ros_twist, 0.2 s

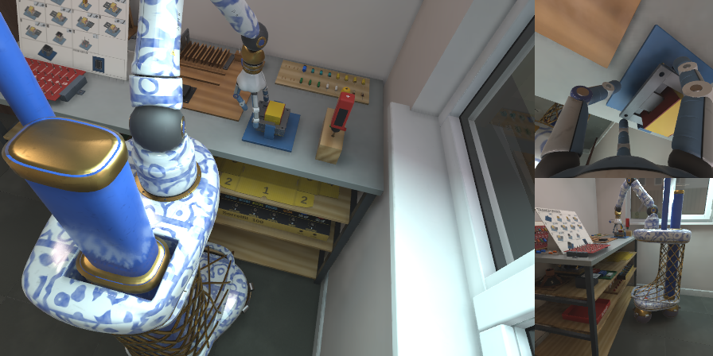R 441 -111 929, 1 0 -100, 0 -100 0, 100, tips 0 -14 146, 70 41 147, -70 40 147. Base. Camera -395 -291 1628, 62 6 -78, 22 -97 10

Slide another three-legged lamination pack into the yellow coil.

twist: {linear: {x: -0.001, y: 0.068, z: -0.006}, angular: {x: 0.00, y: 0.00, z: 0.00}}
gripper: {position: 0.100}
thumb: {thumb_x: 0.000, thumb_y: 0.000, thumb_z: 0.000}
index: {index_x: 0.000, index_y: 0.000, index_z: 0.000}
middle: {middle_x: 0.000, middle_y: 0.000, middle_z: 0.000}
cmd_vel: {linear: {x: 0.000, y: 0.000}, angular: {z: 0.00}}
